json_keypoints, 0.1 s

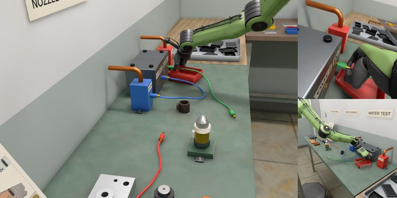R 413 -644 902, 34 -10 -93, -30 -95 0, 0, tips 16 39 105, 19 58 107, 6 45 63, -10 43 56. Base. Camera 492 665 1417, 3 -89 -45, -100 -1 -5
{"arm": {"points": [372.3, -631.5, 1014.6, 416.3, -634.5, 902.5, 410.3, -653.5, 902.4], "thumb": [16.0, 39.1, 104.9], "index": [18.5, 57.5, 107.0], "middle": [6.1, 44.8, 62.9], "ring": [-9.9, 42.9, 55.5]}, "base": [0.0, 0.0, 0.000]}

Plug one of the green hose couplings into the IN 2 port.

{"arm": {"points": [381.6, -630.9, 1018.8, 427.6, -632.9, 907.6, 421.7, -652.1, 907.3], "thumb": [19.9, 53.8, 96.1], "index": [21.4, 42.5, 98.2], "middle": [6.1, 44.7, 63.1], "ring": [-9.8, 42.0, 56.1]}, "base": [-0.1, 0.0, -0.001]}
